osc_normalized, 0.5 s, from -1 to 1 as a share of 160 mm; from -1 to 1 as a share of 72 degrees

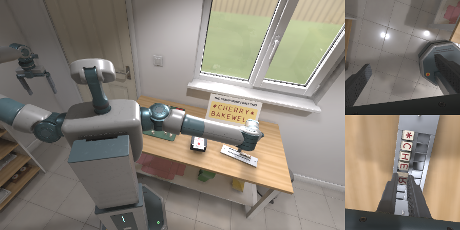R 133 -850 67, 0 0 -100, -79 62 0, 18. L 475 439 457, 0 0 -100, 0 -100 0, 128. Base. Camera -543 -174 1112, 72 -16 -67, -18 -98 4

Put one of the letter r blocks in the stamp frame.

[0.006, 0.005, -0.023, 0.000, 0.000, 0.000, 1.00, 0.000, 0.000, 0.000, 0.000, 0.000, 0.000, -1.00, 0.000, 0.000, 0.000]
